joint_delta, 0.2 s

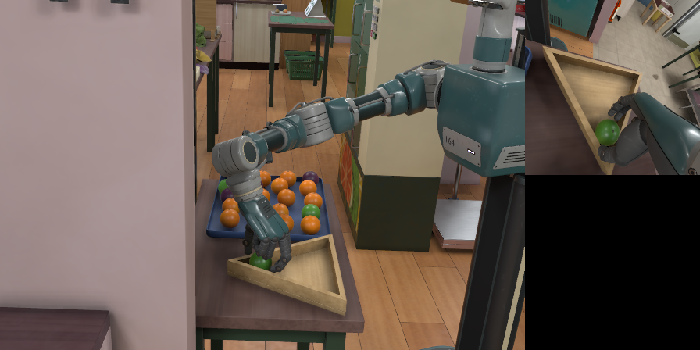R joints 74 7 -70 52 91 -92 -85, 592 51 809, 12 -17 -98, -60 77 -21, 54, tips 15 12 124, 24 81 125, 7 81 125, -10 41 63, -22 40 57. Torso joints 595. Camera 973 1044 1419, -33 -87 -37, -94 34 3

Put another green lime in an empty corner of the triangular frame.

R507505507510503494517501t500500500i500500500m500500500r500500501l500500501
